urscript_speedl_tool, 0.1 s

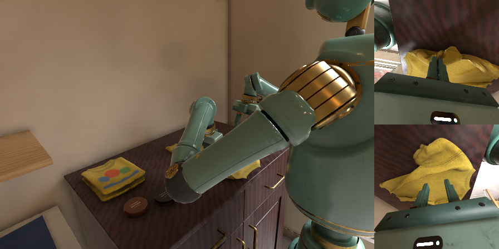R 219 367 897, -27 96 -12, 69 11 -71, 38. L 63 408 714, 12 98 16, -70 -3 71, 3. Base. Camera 487, -2 35 94, 100 6 0

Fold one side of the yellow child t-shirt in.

speedl(in_tool([0.000, 0.000, 0.000, 0.00, 0.00, 0.00]), a=5) # right
rq_move(167) # right
speedl(in_tool([-0.007, 0.001, 0.002, 0.00, 0.00, 0.00]), a=5) # left
rq_move(252) # left
set_base([0.000, 0.000, 0.00])
